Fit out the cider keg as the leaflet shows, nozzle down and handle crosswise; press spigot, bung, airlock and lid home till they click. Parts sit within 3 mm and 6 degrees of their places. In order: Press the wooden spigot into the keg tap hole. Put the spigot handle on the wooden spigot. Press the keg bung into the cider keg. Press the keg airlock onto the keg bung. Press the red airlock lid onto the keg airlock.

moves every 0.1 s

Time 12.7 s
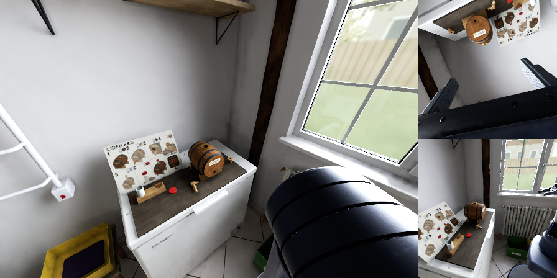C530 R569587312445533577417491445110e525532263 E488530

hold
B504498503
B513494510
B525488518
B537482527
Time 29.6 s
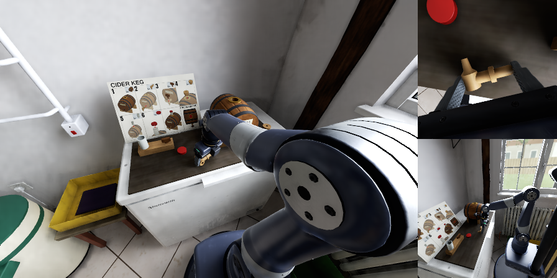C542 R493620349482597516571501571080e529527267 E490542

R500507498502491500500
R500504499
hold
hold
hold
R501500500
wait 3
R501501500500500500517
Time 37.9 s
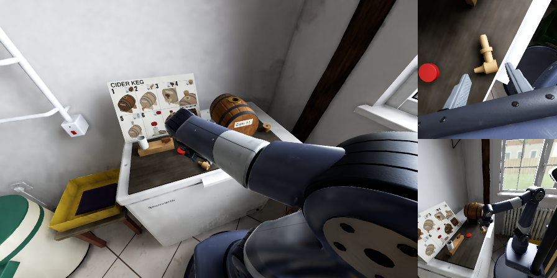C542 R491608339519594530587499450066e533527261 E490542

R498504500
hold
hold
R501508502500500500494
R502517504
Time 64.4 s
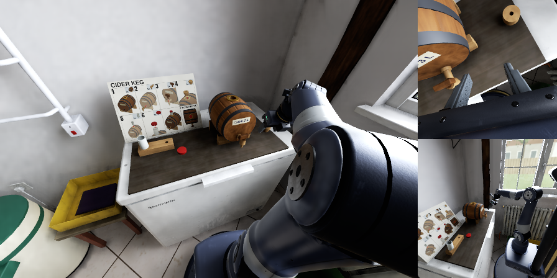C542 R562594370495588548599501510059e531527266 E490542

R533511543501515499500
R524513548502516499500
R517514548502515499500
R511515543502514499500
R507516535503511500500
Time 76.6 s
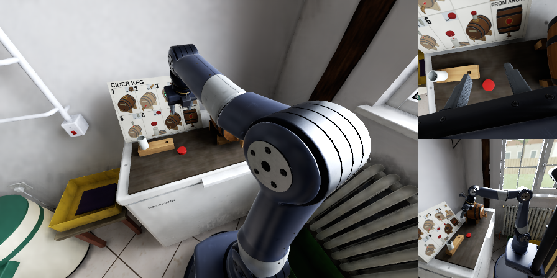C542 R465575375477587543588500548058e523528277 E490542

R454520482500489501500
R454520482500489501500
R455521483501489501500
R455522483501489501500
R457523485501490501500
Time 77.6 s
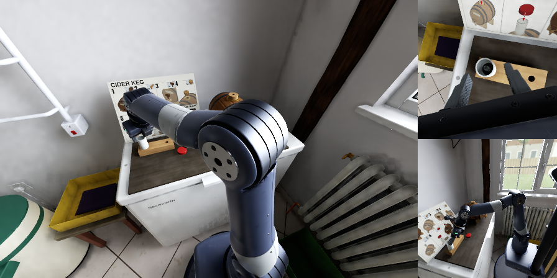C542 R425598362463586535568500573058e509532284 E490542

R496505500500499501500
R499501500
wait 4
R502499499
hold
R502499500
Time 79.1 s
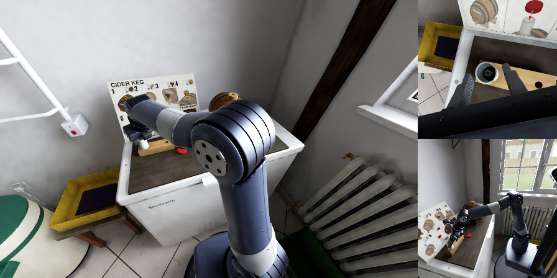C542 R423604364462586535568500573052e505534287 E490542

R496516504
R498512502
R500507501
hold
hold
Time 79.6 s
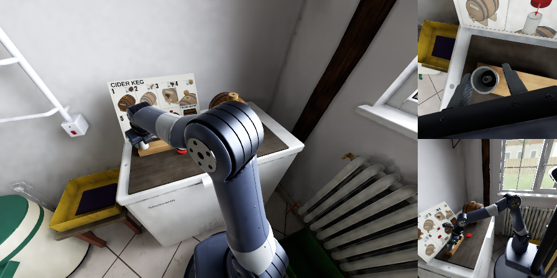C542 R421610365462586535568500573052e503535289 E490542

R501499500501500500460
R501499500501500500460
R501499499500500500460
R501499499500500500460
hold
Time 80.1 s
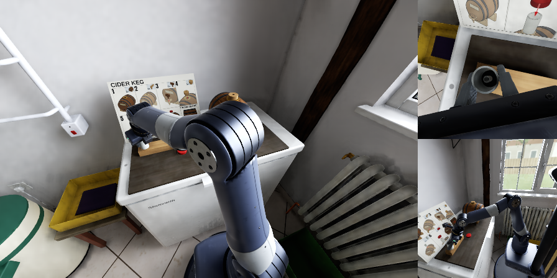C542 R421610365462586535568500573035e503535289 E490542

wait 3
R501499500
hold
hold
R501489500
R501479500
R503473499
R505470500499501500500
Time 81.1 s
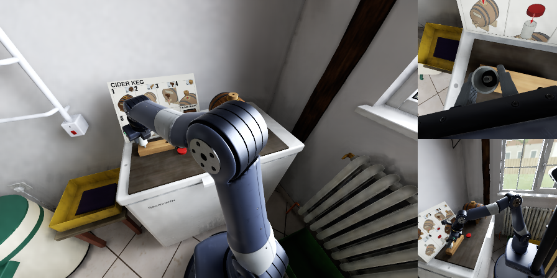C542 R421603365462586535568500573035e505534288 E490542

R516465505499505500500
R528462509499508500500
R538463512499509499500
R544465514499510499500
R546469515499511499500
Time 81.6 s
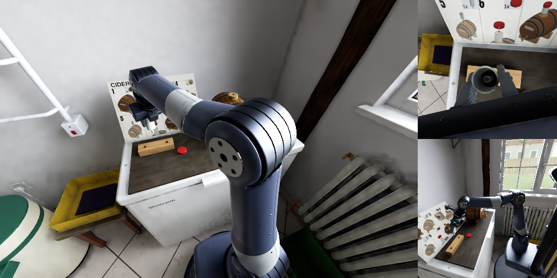C542 R437584370468587538577501563035e512531285 E490542

R548472516499511499500
R549473516500511499500
R550473516500511499500
R549473516500511499500
R549475516500511499500
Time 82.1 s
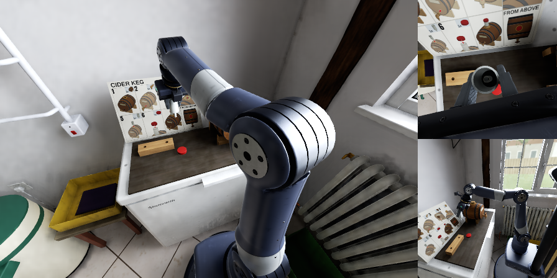C542 R463569379477587543589500546035e519529282 E490542

R550475516501511500500
R550475516501511500500
R550475517500511500500
R550477517500511499500
R551478517501511499500
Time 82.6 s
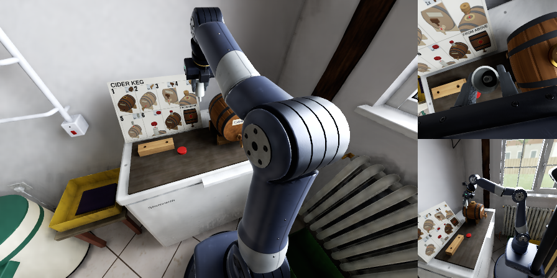C542 R490556389487587547596500527035e523530284 E490542

R551478516502511500500
R551481517502511500500
R550486517501510500500
R544494514501509500500
R537501512502507500500
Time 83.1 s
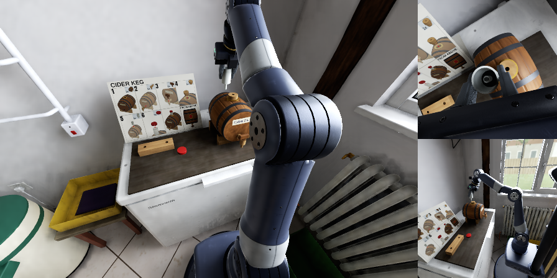C542 R516547398496586550600500508035e527531291 E490542

R526505508501504500500
R517507505500502500500
R508505502
hold
hold
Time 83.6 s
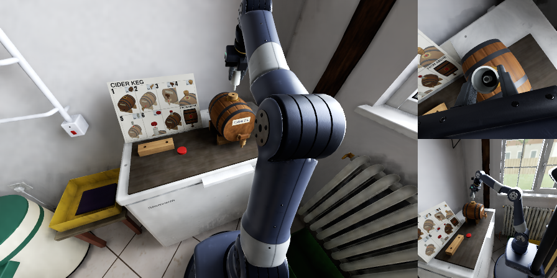C542 R525550400498586551600500504035e529531292 E490542

hold
hold
hold
R499500499
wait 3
R501505500
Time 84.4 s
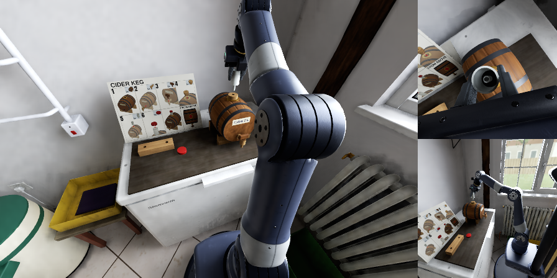C542 R524550400498586551600500504035e529531291 E490542

R500511501
R500513500
R500511499501500499500
R501509499
R501508499500500500500
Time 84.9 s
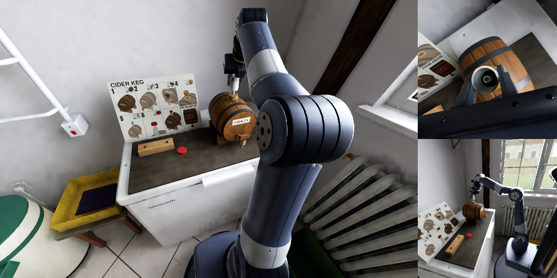C542 R524556400498585552600499504035e529531289 E490542

R501505500
hold
hold
R500504499
R500508499
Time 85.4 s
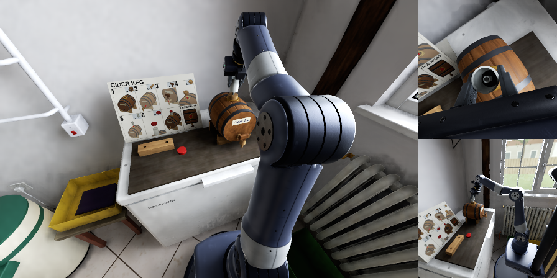C542 R524558401498586552600500504035e529530288 E490542

R501510500
R501509500
R500509500499500500500
R500509501498500500500
R500513502
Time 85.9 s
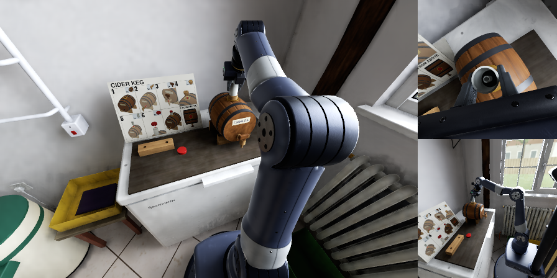C542 R524562401498586552600500504035e529530288 E490542

R500515503497500500500
R501515503
hold
R501512503498500500500
R501509502
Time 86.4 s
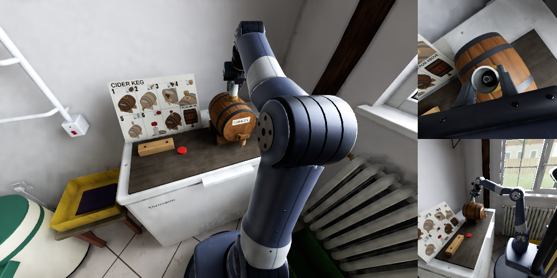C542 R524562401498586552600500504035e529530289 E490542

R501506501499500500500
R501504500
R501503500
hold
R501503500500500500500
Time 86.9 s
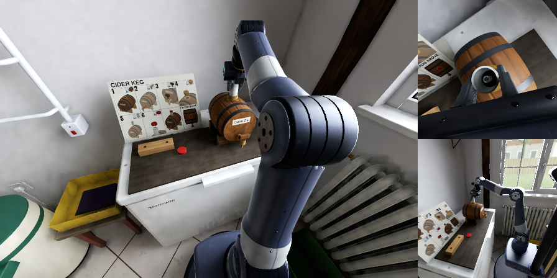C542 R524562401498586552600500504035e529530288 E490542

hold
hold
R501503500499500500508
hold
R501503500500500500517
hold
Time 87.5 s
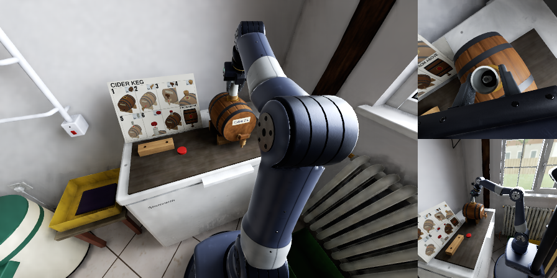C542 R524563401498586551600500504044e529530288 E490542

hold
hold
hold
hold
R500490497
R500480494
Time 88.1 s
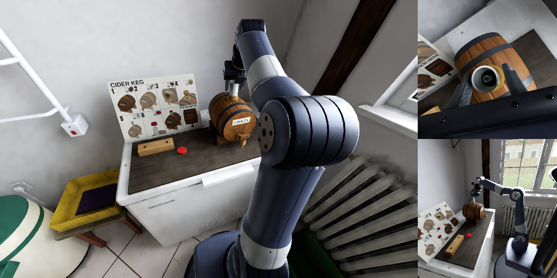C542 R524560400498586552600500504052e529530288 E490542

R500474491
R499474489
R491477483499498500500
R481484476499496500500
R470496471499494500500
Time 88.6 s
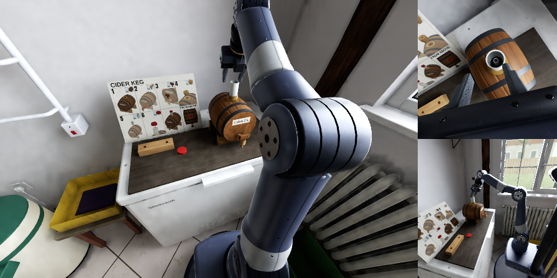C542 R518549391496586551600500508052e528529284 E490542

R464508468499492500500
R462517469499492500500
R463523471499492500514
R464529474499491500500
R466532476499491500500
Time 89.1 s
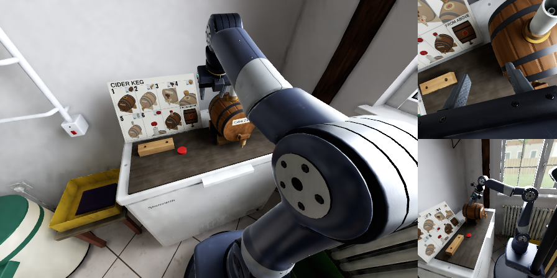C542 R498561375489587548597499524066e529527269 E490542

R468534478499491500500
R468537480499491501500
R470539482499491501500
R471541484500491501500
R473542486500491500500
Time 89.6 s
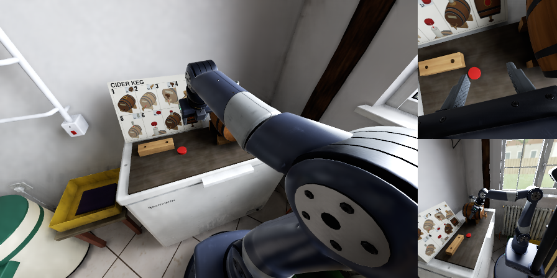C542 R481582365481587545592500540066e530527263 E490542

R474543487500491500500
R476544489500491501500
R479543491500491501500
R483537493500493501500
R486531495500494501500
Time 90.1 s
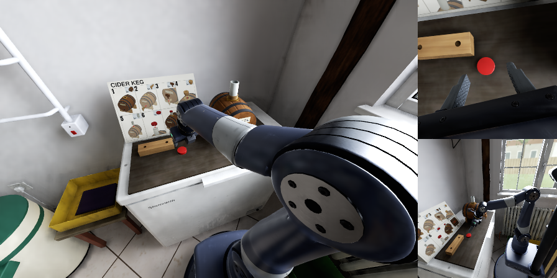C542 R469605360474587542585500553066e528527267 E490542

R491523497500496500500
R494516498500498500500
R497508499
hold
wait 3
R502499500
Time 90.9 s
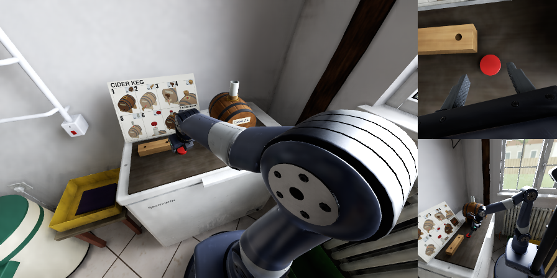C542 R466611359473587541583500555066e526527270 E490542

R502499501
hold
hold
hold
R499507504500500500494
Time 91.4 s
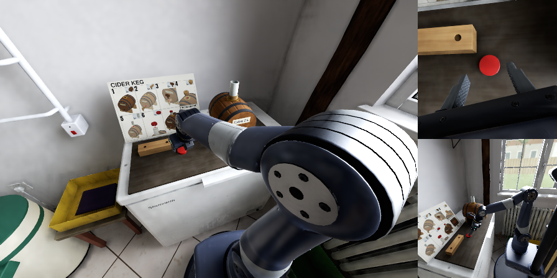C542 R467611360473587541583500555066e526527270 E490542

R498514508
R497519510
R497518509
R498517507
R499513504
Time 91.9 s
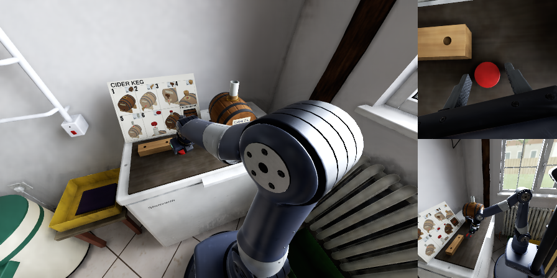C542 R465620364473587541583500555060e522528277 E490542

R500506501
hold
hold
R500500500500500500460
R500500500500500500460
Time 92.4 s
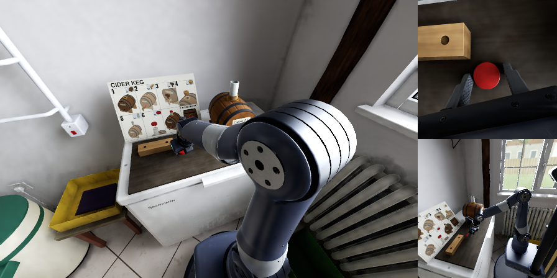C542 R465621365473587541583500555051e521529278 E490542

R500500500500500500460
R501500500500500500460
R501500500500500500490
R501500500500500500490
R501500500500500500490
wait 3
R502490501
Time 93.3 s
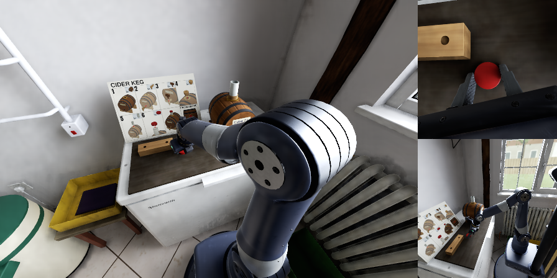C542 R465621365473587541583500555043e521529278 E490542

R506479502500501500500
R515468505500504500500
R523462508499506500500
R527458510499507500500
R529456512500508500500
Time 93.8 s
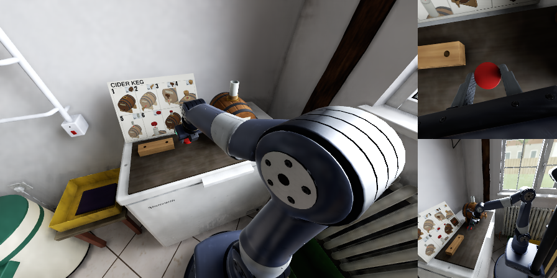C542 R473604368476587542587500549043e526527272 E490542

R529456513500509499500
R530456513499509499500
R529456514500509500500
R529457515500508500500
R528457515500508499500
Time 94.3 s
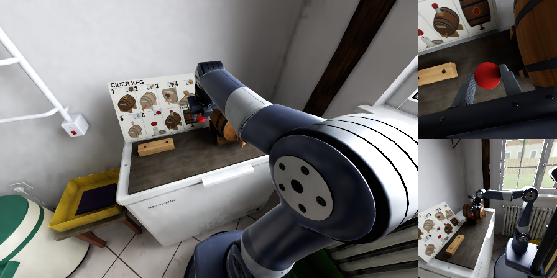C542 R489580376483588545594500534043e528527270 E490542

R528457516500509500500
R528457516500509500500
R529458517500508500500
R530459519501508500500
R530460520501509500500
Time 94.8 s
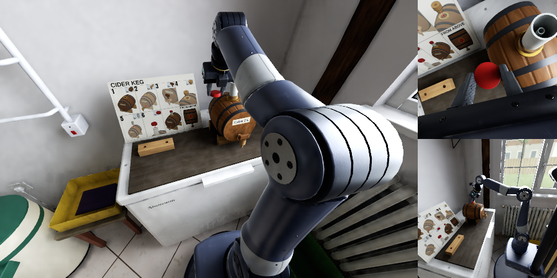C542 R505557385490588547598501519043e527528277 E490542

R530464522501509499500
R531469523501508499500
R531481522501506500500
R528492519501505500500
R521502514
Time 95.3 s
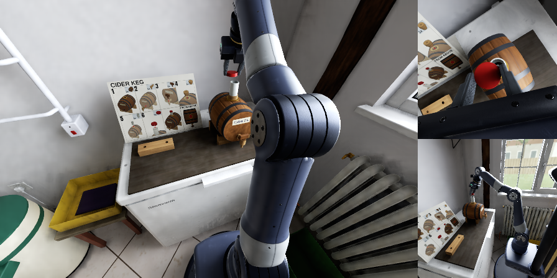C542 R521544397497587549600500506043e528532293 E490542

R513506509500502500500
R507505504500501500500
hold
hold
hold
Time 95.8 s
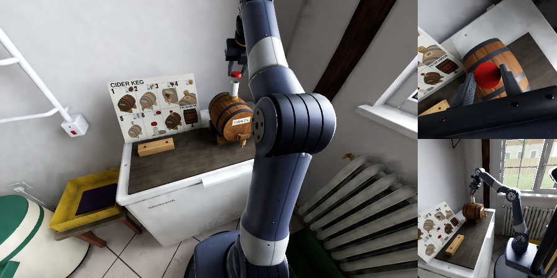C542 R524545399498587549600500504043e529532295 E490542

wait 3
R500500499
hold
R500499499
hold
hold
R500506499
R500512499
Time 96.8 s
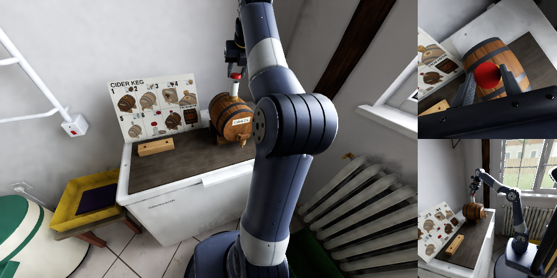C542 R524547399498587549600500504043e529532294 E490542

R500512499
R501510499
R501509499
R501508500
hold
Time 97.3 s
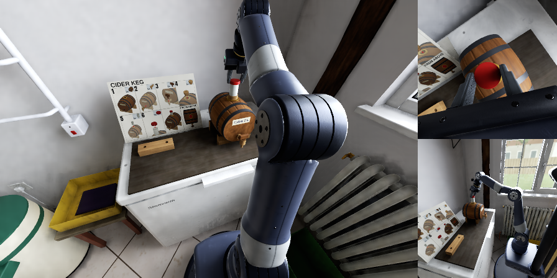C542 R524553399498587549600500504043e529531291 E490542

R500500499
hold
hold
R501501500
R501502500
R500502499
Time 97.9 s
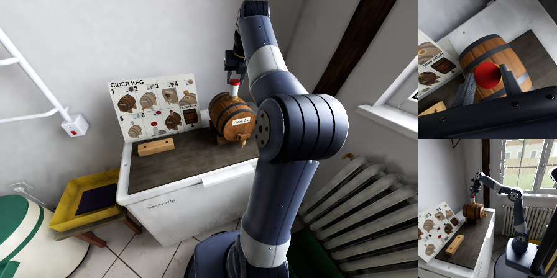C542 R524553399498587549600500504043e529531291 E490542

hold
hold
hold
R500500499499500500514
hold
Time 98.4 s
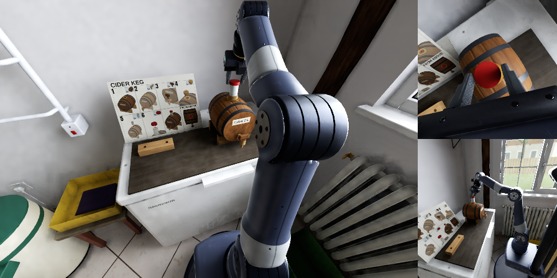C542 R524554399498587548600500504054e529531291 E490542

hold
hold
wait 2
R501495501
R501490503
R501489503
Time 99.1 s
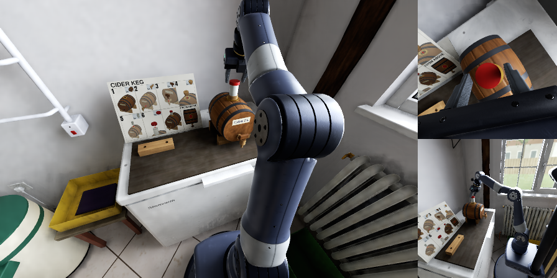C542 R524551400498587549600500504057e529532293 E490542

R501491502
R501494501
hold
hold
R501500499501500500472
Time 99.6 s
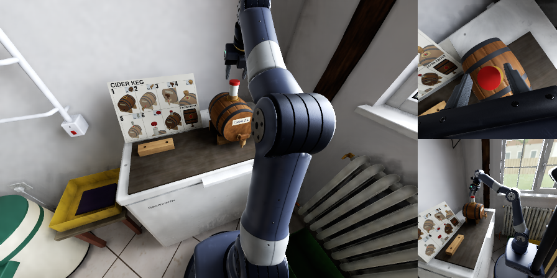C542 R524549400498587548600500504057e529532295 E490542

hold
hold
hold
hold
R500499499
R500500499
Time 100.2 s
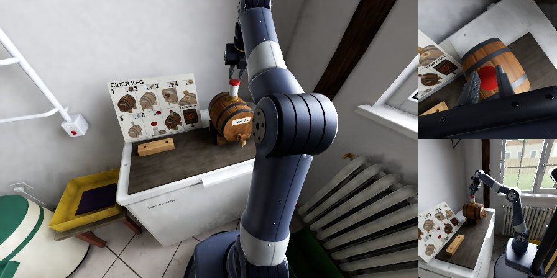C542 R524549400498587549600500504029e529532294 E490542

R500504500
R500508501499500500500
R501509501
R501511502498500500500
R500514503
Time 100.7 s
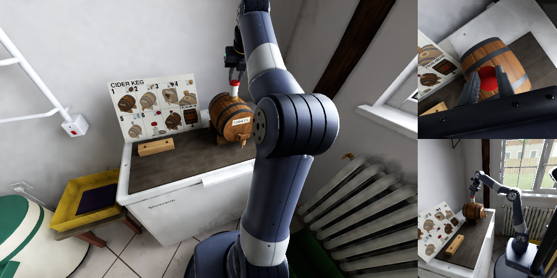C542 R524551401498587549600500504029e529532294 E490542

R500516504497500500500
R500517504
R500516504
R500510502498500500500
R501502500499500500500
